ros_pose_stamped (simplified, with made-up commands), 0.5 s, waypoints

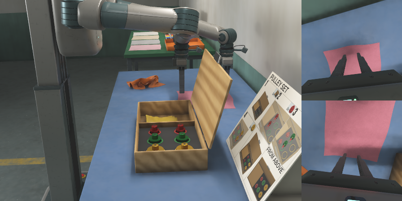R 516 8 855, 0 0 -100, -11 -99 0, 43. L 729 -15 854, 0 0 -100, -11 -99 0, 43. Base. Camera 350 -1628 1379, 0 94 -33, 100 -2 -4
right_pose: {position: {x: 0.5163, y: 0.0076, z: 0.8548}, orientation: {x: -0.999, y: 0.054, z: 0.001, w: 0.002}}
right_gripper: {position: 0.0434}
left_pose: {position: {x: 0.7293, y: -0.0151, z: 0.8542}, orientation: {x: -0.999, y: 0.055, z: -0.001, w: 0.002}}
left_gripper: {position: 0.0434}
base: {forward: 0.0000, left: 0.0000, turn_left: 0.000}

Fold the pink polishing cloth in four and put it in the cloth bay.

right_pose: {position: {x: 0.5193, y: 0.0070, z: 0.8140}, orientation: {x: -0.999, y: 0.050, z: 0.002, w: 0.001}}
left_pose: {position: {x: 0.7352, y: -0.0150, z: 0.8118}, orientation: {x: -0.999, y: 0.050, z: -0.001, w: 0.002}}
base: {forward: 0.0000, left: 0.0001, turn_left: 0.000}
